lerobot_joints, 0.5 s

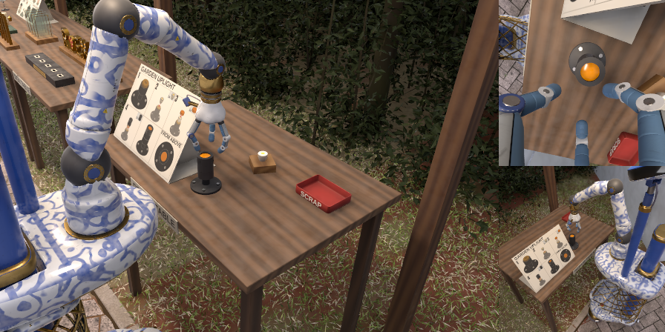R joints 4 15 11 113 0 53 20, 451 50 174, -2 4 -100, 97 -23 -3, 62, tips 0 -39 147, 34 20 147, -34 20 147. Torso joints 568. Base. Camera -229 -918 838, 56 64 -53, 76 -64 3
{"j1.pos": 4.1, "j2.pos": 14.8, "j3.pos": 11.0, "j4.pos": 113.2, "j5.pos": -0.2, "j6.pos": 53.2, "j7.pos": 19.8, "grip.pos": 44, "thumb_x.pos": 0.0, "thumb_y.pos": -39.0, "thumb_z.pos": 146.5, "index_x.pos": 34.0, "index_y.pos": 19.6, "index_z.pos": 146.7, "middle_x.pos": -34.0, "middle_y.pos": 19.7, "middle_z.pos": 146.7, "t1.pos": 567.6, "forward.pos": 0.0, "left.pos": 0.0, "turn_left.pos": 0.0}

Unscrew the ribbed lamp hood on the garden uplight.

{"j1.pos": -0.5, "j2.pos": 16.7, "j3.pos": 12.6, "j4.pos": 112.2, "j5.pos": -4.1, "j6.pos": 51.9, "j7.pos": 22.6, "grip.pos": 44, "thumb_x.pos": 0.0, "thumb_y.pos": -39.3, "thumb_z.pos": 146.5, "index_x.pos": 33.9, "index_y.pos": 19.1, "index_z.pos": 146.9, "middle_x.pos": -33.9, "middle_y.pos": 19.1, "middle_z.pos": 146.9, "t1.pos": 567.6, "forward.pos": -0.1, "left.pos": 0.1, "turn_left.pos": 0.0}
